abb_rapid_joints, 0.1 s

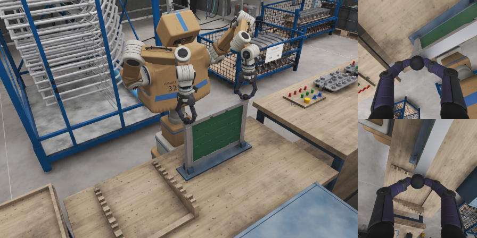R joints 142 12 -123 88 -73 49 139, 407 -184 1080, 0 0 -100, 94 34 0, 22, tips 0 -19 146, 0 20 146. L joints 147 9 -132 90 -61 53 -135, 409 179 1080, 0 0 -100, -49 -87 0, 22, tips 0 19 145, 0 -20 146. Torso joints 455. Base. Camera 1250 -709 1779, -71 41 -57, 53 85 -5
T_ROB_R: MoveAbsJ [141.9,12.0,-122.9,87.9,-73.3,49.0,138.8], vmax, fine, tool0;
T_ROB_R: g_MoveTo 22.4;
T_ROB_R: Set_thumb [0.0,-19.3,145.6];
T_ROB_R: Set_index [0.0,19.7,145.6];
T_ROB_L: MoveAbsJ [146.5,9.1,-131.6,90.1,-61.1,53.2,-134.8], vmax, fine, tool0;
T_ROB_L: g_MoveTo 22.1;
T_ROB_L: Set_thumb [0.0,19.0,145.3];
T_ROB_L: Set_index [0.0,-19.7,146.3];
Set_torso [454.6];
Set_base [0.0,0.0,0.0];

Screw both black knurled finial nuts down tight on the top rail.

T_ROB_R: MoveAbsJ [141.1,12.5,-121.2,87.6,-75.1,47.8,146.2], vmax, fine, tool0;
T_ROB_R: g_MoveTo 7.4;
T_ROB_R: Set_thumb [0.0,8.3,131.2];
T_ROB_R: Set_index [0.0,-18.7,123.9];
T_ROB_L: MoveAbsJ [147.4,8.7,-132.7,90.6,-59.3,53.9,-141.2], vmax, fine, tool0;
T_ROB_L: g_MoveTo 6.9;
T_ROB_L: Set_thumb [0.0,-7.1,133.3];
T_ROB_L: Set_index [0.0,18.3,125.2];
Set_base [-0.1,0.0,0.0];
